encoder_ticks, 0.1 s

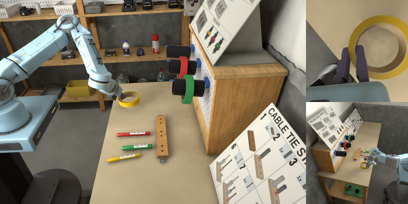R joints -54 68 -72 124 -36 -106 -101, 536 136 56, 31 52 -79, 88 -48 3, 12. Torso joints 496. Camera 705 -761 643, -2 82 -57, 100 -1 -5
1439,2827,1228,3459,1644,847,894,12,496

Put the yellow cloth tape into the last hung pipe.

1431,2805,1209,3464,1705,827,796,0,496
